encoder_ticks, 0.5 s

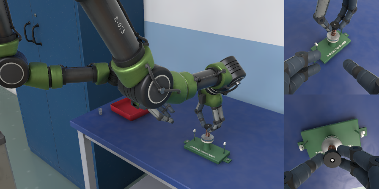R joints 0 21 65 40 -85 88, 590 -153 111, 0 -1 -100, -3 -100 1, 18, tips 0 -18 145, 12 17 146, -12 17 146. L joints -19 -5 90 62 -68 32, 489 -60 152, 59 -52 -62, -66 -75 0, 34, tips 0 26 146, 12 -25 146, -12 -25 146. Torso joints 816. Base. Camera -198 -751 708, 57 69 -44, 76 -65 -3
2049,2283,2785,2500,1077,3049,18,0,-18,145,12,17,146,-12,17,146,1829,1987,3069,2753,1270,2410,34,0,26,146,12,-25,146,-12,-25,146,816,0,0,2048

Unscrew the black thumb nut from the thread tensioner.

2032,2399,2602,2402,847,2633,21,0,-21,145,12,18,146,-12,18,146,1828,1986,3071,2752,1270,2411,34,0,26,145,12,-25,146,-12,-25,146,816,0,0,2048
